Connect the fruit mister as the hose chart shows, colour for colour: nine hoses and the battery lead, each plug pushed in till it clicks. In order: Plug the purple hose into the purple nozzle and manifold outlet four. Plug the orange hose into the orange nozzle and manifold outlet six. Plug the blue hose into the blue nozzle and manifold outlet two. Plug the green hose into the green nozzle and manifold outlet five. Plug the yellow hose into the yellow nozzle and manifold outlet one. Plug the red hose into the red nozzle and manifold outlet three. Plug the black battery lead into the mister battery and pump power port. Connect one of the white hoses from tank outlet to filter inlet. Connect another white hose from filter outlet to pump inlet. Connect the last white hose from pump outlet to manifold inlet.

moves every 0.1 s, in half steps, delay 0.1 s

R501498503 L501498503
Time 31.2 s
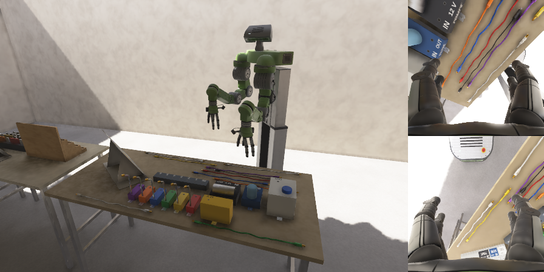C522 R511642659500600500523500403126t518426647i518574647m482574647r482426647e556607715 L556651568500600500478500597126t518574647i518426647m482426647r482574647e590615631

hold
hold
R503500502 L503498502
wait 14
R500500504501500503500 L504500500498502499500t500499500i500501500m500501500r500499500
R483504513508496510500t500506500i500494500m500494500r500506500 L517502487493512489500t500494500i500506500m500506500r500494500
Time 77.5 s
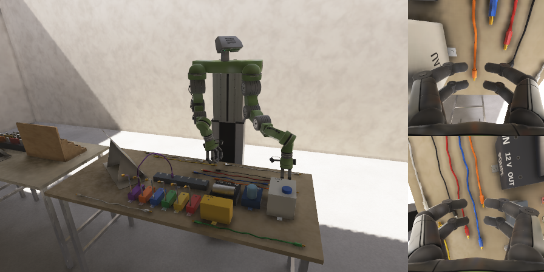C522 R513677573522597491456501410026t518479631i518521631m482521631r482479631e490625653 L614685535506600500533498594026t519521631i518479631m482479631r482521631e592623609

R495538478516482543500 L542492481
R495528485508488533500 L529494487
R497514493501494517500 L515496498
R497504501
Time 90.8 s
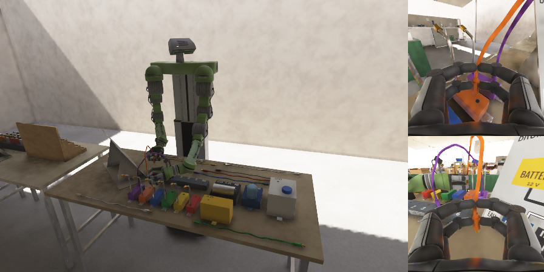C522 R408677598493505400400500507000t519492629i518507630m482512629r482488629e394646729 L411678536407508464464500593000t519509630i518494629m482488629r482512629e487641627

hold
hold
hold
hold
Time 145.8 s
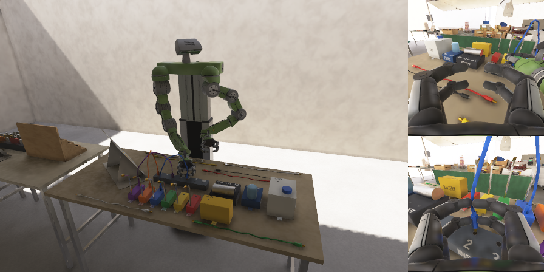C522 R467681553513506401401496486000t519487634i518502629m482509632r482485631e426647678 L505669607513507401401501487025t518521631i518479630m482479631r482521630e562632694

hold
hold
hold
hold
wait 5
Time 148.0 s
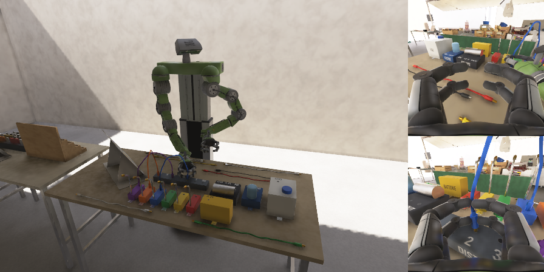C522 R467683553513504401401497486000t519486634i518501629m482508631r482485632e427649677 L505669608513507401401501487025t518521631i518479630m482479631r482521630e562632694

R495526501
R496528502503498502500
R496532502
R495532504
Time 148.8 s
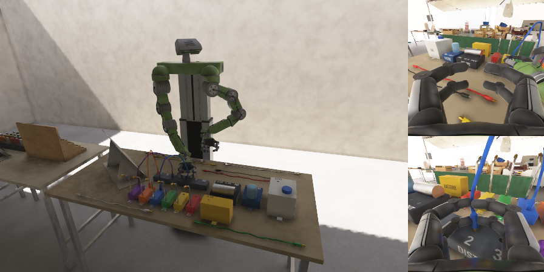C522 R467684553515505401401497485000t519486634i518501629m482508631r482485632e427649677 L505669608513507401401501487025t518521631i518479630m482479631r482521630e562632694

R494536506
hold
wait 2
R496540507
hold
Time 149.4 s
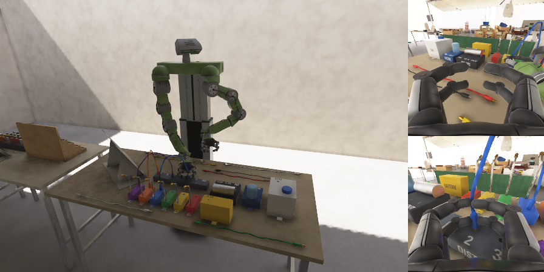C522 R467684553515505401401497485000t519486634i518501629m482509631r482485632e427649677 L505668608513507401401501487025t518521631i518479630m482479631r482521630e562632694

R496542507
R493544508
hold
L499502495500500500500
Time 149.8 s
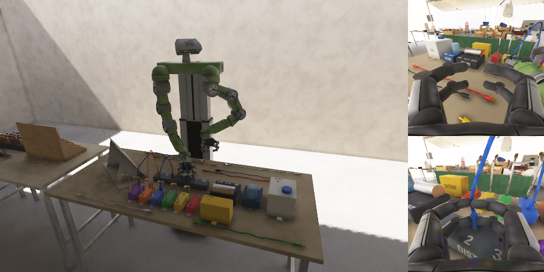C522 R467684553515505401401497485000t519486634i518501629m482508631r482485632e427649677 L505668608513506401401501487025t518521631i518479630m482479631r482521630e562632694

hold
R495544509
hold
hold
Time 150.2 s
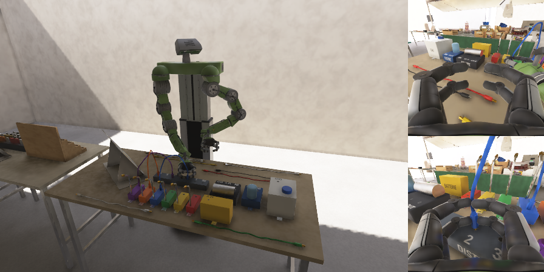C522 R467684553515505401401497485000t519486634i518501629m482509631r482485632e427650677 L505668608513506401401501487025t518521631i518479630m482479631r482521630e562632694

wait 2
R493546508505500499500
R493548508
R495548509505500503500
R494550510506498509500
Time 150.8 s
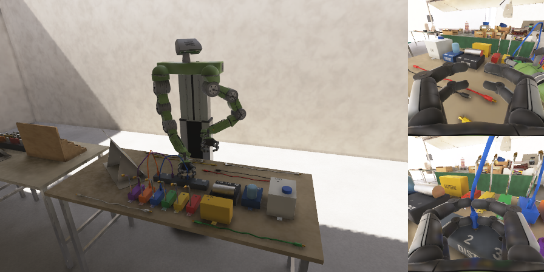C522 R467684553515504401401499485000t519486634i518501629m482509631r482485632e427650676 L505668609513506401401501487025t518521631i518479630m482479631r482521630e562632694

R494550510508498510500 L500502493
R494550510506500509500
R494550510505500503500
R492552509504500500500
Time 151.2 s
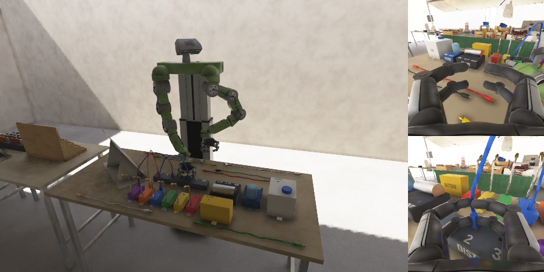C522 R467684553515505401401496485000t519486634i518501629m482508631r482485632e427649677 L505668608513506401401501487025t518521631i518479630m482479631r482521630e561632694

hold
hold
R493550512
hold
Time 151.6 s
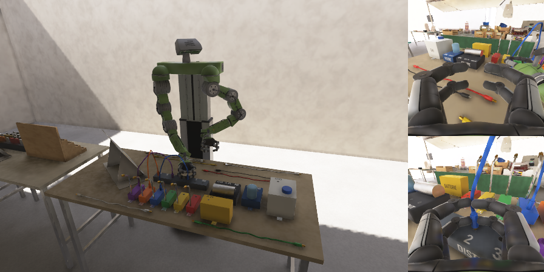C522 R467684553515504401401497485000t519486634i518501629m482508631r482485632e427650676 L505668609513506401401501487025t518521631i518479630m482479631r482521630e561632694

hold
R491552511
hold
hold
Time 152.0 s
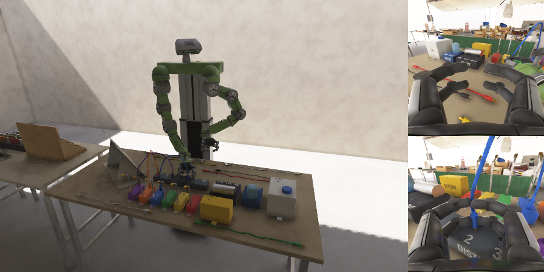C522 R467684553515504401401497485000t519486634i518500628m482508631r482485632e427650677 L505668608513506401401501487025t518521631i518479630m482479631r482521630e561632694

Ri500475480
R495544509t499517485i500491498m500469475r500532476
Rt499514488i500495504
R496532507504500500500
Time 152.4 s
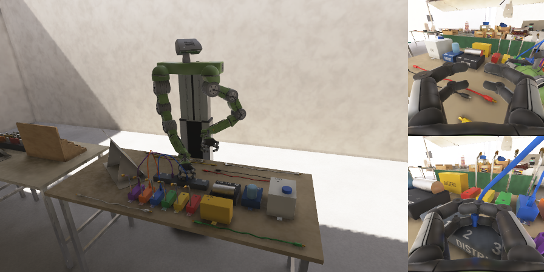C522 R467687553515506401401497485000t519495629i518484613m482509631r482486631e426650677 L505668608513506401401501487025t518521631i518479630m482479631r482521630e562632694

hold
hold
hold
R497512501502500501500t500514488i500496501m500470476r500531477
R497518505503500502500t500506493i500507508m500480485r500522486
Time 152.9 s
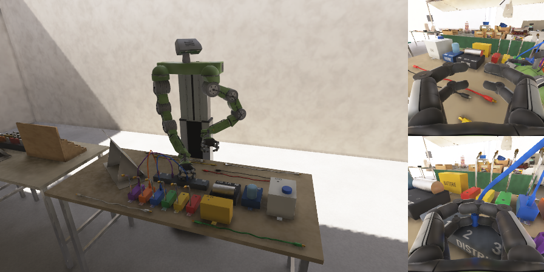C522 R467687553515506401401497485000t519495629i518484613m482509632r482486631e426650677 L505668608513506401401501487025t518521631i518479630m482479631r482521630e562632694

R496520507t500494499i500523515m500498496r500506496
Rt500486502i500533517m500509499r500496499
R494522506t500485502i500531516m500510499r500494499
Ri500525512m500510500r500494499
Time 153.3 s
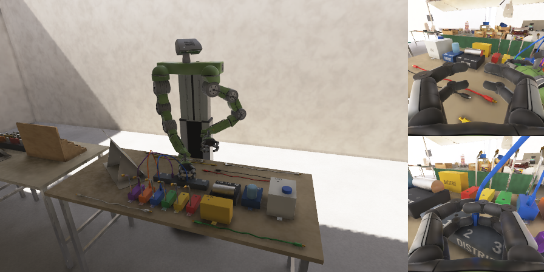C522 R467688554515507401401497485001t519485631i518502624m482513630r482485630e426650677 L505669608513506401401501487025t518521631i518479630m482479631r482521630e562632694

Rt499498499i500514505m500504500r500493500
Ri500506502r500494501
Rr500494502
R500508507
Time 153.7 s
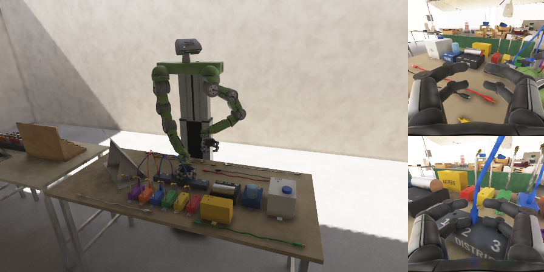C522 R466688553514507401401497485023t518481630i518520631m482520630r482482629e426650677 L505669608513507401401501487025t518521631i518479630m482479631r482521630e562632694

R498500522
R497488540r500495502
R493474561
R489460575499498502500t500498500i500501500m500501500r500498500
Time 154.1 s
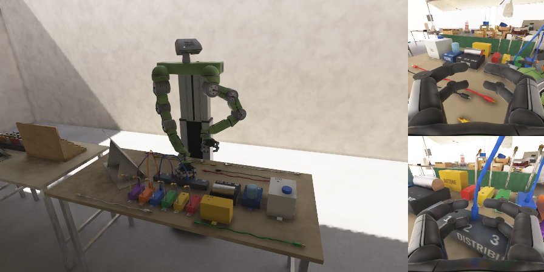C522 R466688557515508401401497485023t518481630i518520631m482520630r482478631e425650681 L505669607513507401401501487025t518521631i518479630m482479631r482521630e562632694

R480444584493490508500r500501499 L491496504498504499500
R472428584488480516500 L480492502498508496500e504506493
R466420580483476527500i500501500r500502500e465498561 L468488499496514495500e506514494
R466420571483476536500e473488552 L455486496492518493500e504516498
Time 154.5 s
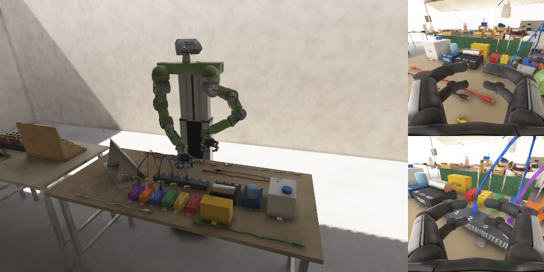C522 R462675575523505403404488476025t518479630i518520631m482521630r482478631e413647704 L502668608509505401400503491025t518521631i518479630m482479631r482521630e562633693

R462418566486476543500r500501500 L442480495489524491500
R455414562491480553500 L421474494487534487500
R447412549496488561500e488464570 L402468496484542483500e478520543
R442414526501496564500e502444539 L386464499485548479500e467524550
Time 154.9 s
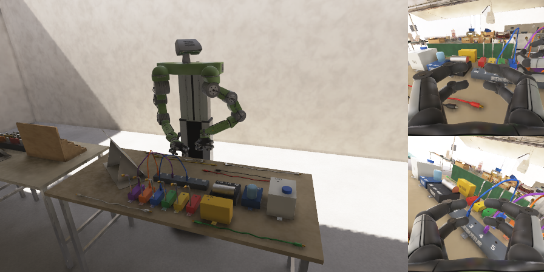C522 R455660587535506407415460465026t518479630i518521631m482521630r482479631e408647718 L491664606493498400401509507025t518521631i518479630m482479631r482521630e561635695

R436420501507502565500e510466511 L378462501484550476500e458522542
R428430480513508564500e514498478 L375466506484548476500e458522526
R423438465515514563500 L375474513485548475500e460524511
R422442455518518563500e516510423 L376480518485548470500e478512505
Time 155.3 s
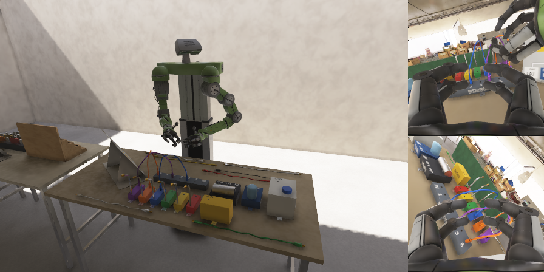C522 R441643588526528408446425462026t518479630i518521631m482521630r482479631e410639719 L462655607457491410412529539025t518521631i518479630m482479631r482521630e551642701

R423448446519522561500 L383488523484548465500e453520509
R421450438518528558500 L389496524483550462500
R424456437517532553500 L402506522484548457500
R431456440512532545500 L415514521485546451500
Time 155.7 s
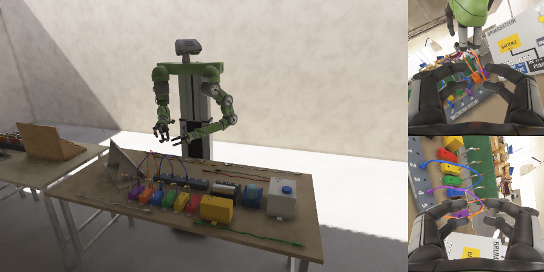C522 R426634578501543410471414459026t518479630i518521631m482521630r482479631e413640704 L441654610432495427435550557025t518521631i518479630m482479631r482521630e544645701

R443466447510530534500 L432524512484542446500
R454474456508524526500 L453534497486538442500
R466482468504518516500 L479540478487530436500
R481490481502512508500 L507540458488520434500
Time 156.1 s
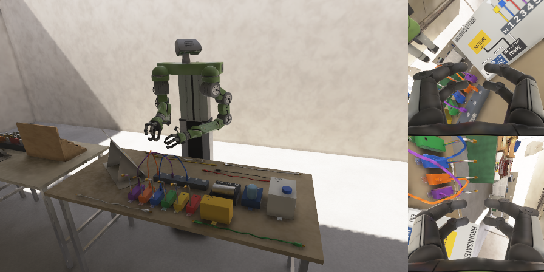C522 R413627567472546416486411456026t518479630i518521631m482521630r482479631e417635686 L426659613416516448476574563025t518521631i518479630m482479631r482521630e532644700

R492496493 L536532437490510435500
R498498499499502502500 L560516421491502441500
L575498412492494448500
L584484408492486455500
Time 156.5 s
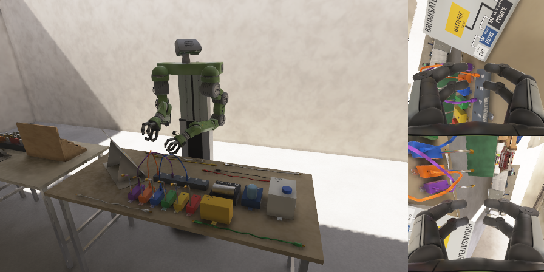C522 R410626564466545418487411456026t518479630i518521631m482521630r482479631e418634682 L434667598428551453519580557025t518521631i518479630m482479631r482521630e517644692

R501498503500500500500 L587470410491480464500
L587458415492476471500
L585446418489474479500
L585438423488474486500
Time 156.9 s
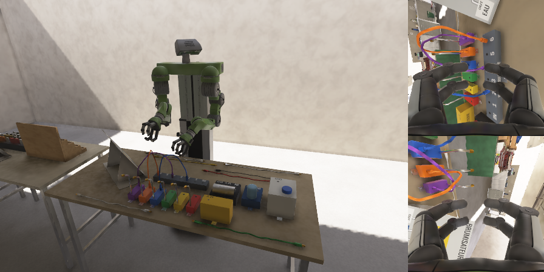C522 R410626564466545418487411456026t518479630i518521631m482521630r482479631e418634682 L453661579449563441530577556025t518521631i518479630m482479631r482521630e511643684

L584432427487474490500
L583424433485474493500
L579420440483476497500
L573420446483478501500
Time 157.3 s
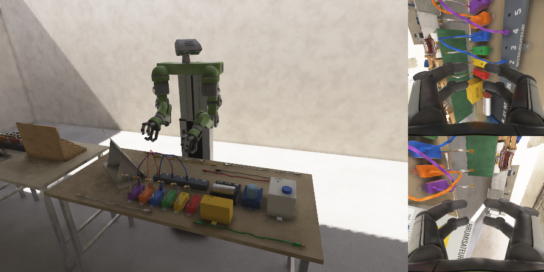C522 R410626564466545418487411456026t518479630i518521631m482521630r482479631e418634682 L469649565462560430527580554025t518521631i518479630m482479631r482521630e508641679

L565424455483480501500
L503498502498498499500
hold
hold
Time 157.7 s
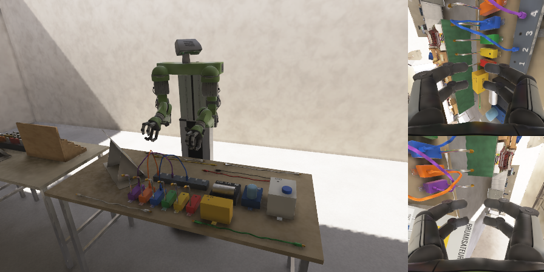C522 R410626564466545418487411456026t518479630i518521631m482521630r482479631e418634682 L474642561466557425524582552025t518521631i518479630m482479631r482521630e507641676

hold
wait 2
Le497516489
hold
Le495540474
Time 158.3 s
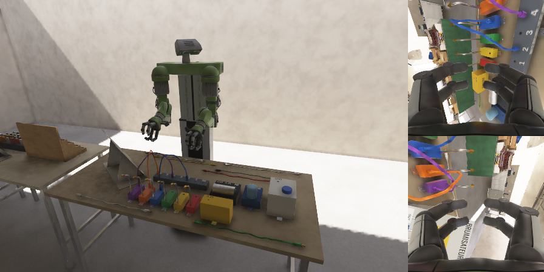C522 R410626564465545418487411456026t518479630i518521631m482521630r482479631e418634682 L475643561467557425524582552025t518521631i518479630m482479631r482521630e507641676

L499500502
hold
hold
hold
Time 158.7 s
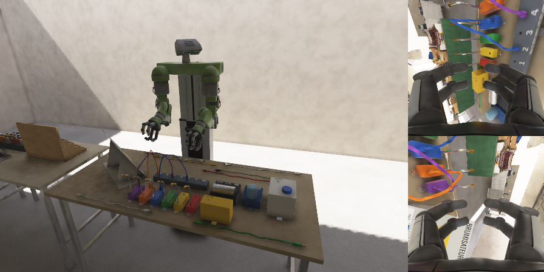C522 R410626564466545418487411456026t518479630i518521631m482521630r482479631e418634682 L475643561467557425524582552025t518521631i518479630m482479631r482521630e507643675

hold
R499500502
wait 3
R501498503 L500490484
L502480466
L508466449
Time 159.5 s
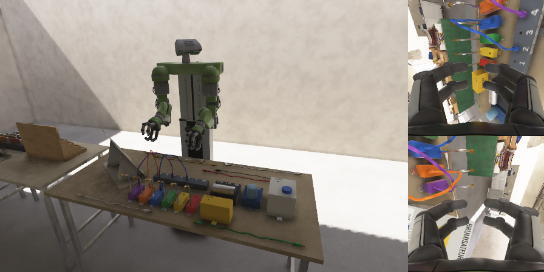C522 R410626564466545418487411456026t518479630i518521631m482521630r482479631e418634682 L475642559467557425524582552025t518521631i518479630m482479631r482521630e506642671

L516456439
L524444437
L529442445
L526448457
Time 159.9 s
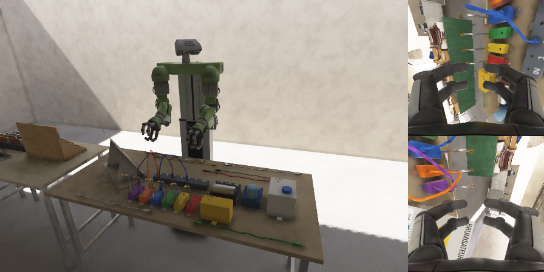C522 R410626564466545418487411456026t518479630i518521631m482521630r482479631e418634682 L478633546466557425524582552025t518521631i518479630m482479631r482521630e505637656

L520458470
L514476485
L505490496
L499496502
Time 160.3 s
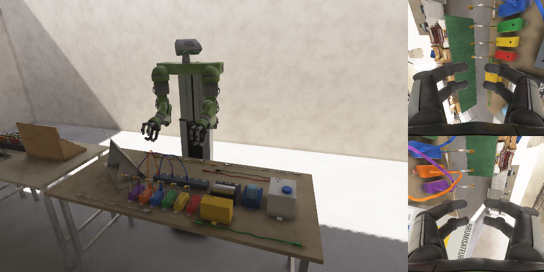C522 R410626564466545418487411456026t518479630i518521631m482521630r482479631e418634682 L482626540467557425524582552025t518521631i518479630m482479631r482521630e506634650

hold
hold
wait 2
L498500503
hold
